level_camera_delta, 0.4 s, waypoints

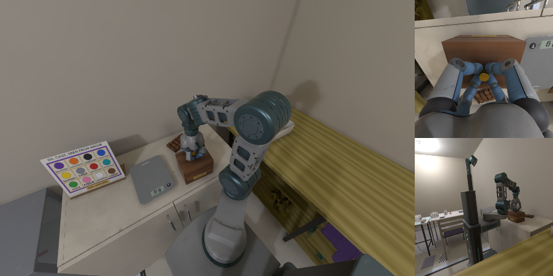R -68 576 453, -1 100 2, -95 -1 30, 12, tips 0 -16 155, 16 0 156, 0 16 156, -15 0 156. Base. Camera 710, 0 71 70, 100 0 0

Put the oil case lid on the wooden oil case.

R500507500500500500488t500512494i481500489m500480488r520500489 B500500500
